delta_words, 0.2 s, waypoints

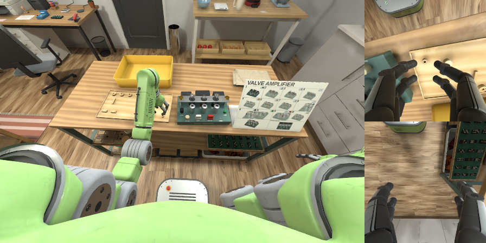R 600 611 93, 0 100 0, 1 0 100, 126, tips 18 -74 147, 18 74 147, -18 74 147, -18 -74 147. L -139 600 443, 3 100 8, -96 1 29, 33, tips 18 25 147, 18 -25 147, -18 -25 147, -18 25 147. Base. Camera 1479, 0 86 52, 100 0 0

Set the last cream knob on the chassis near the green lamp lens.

R left 1 tipaway 0i500500500m500500500r500500500 L left 70 down 36 away 20 ccw 1 open 1t500500500i500500500m500500500r500500500 B500500500
